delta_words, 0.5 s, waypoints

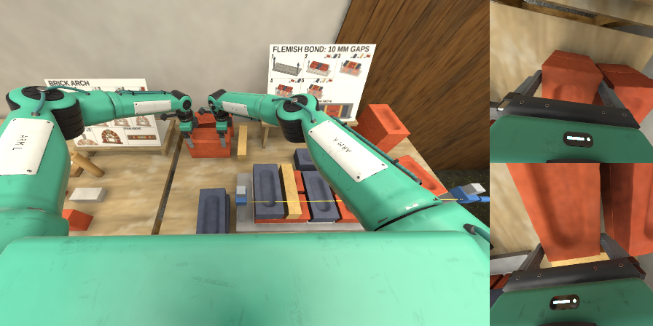R -104 619 580, 0 100 -1, -1 1 100, 110. L -263 620 579, 0 100 0, -1 0 100, 110. Base. Head -1 56. Camera 738, 0 83 56, 100 0 0

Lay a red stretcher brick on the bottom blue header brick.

R right 0 ccw 1 close 18 L right 0 tipaway 0 close 17 B499499500 E500497
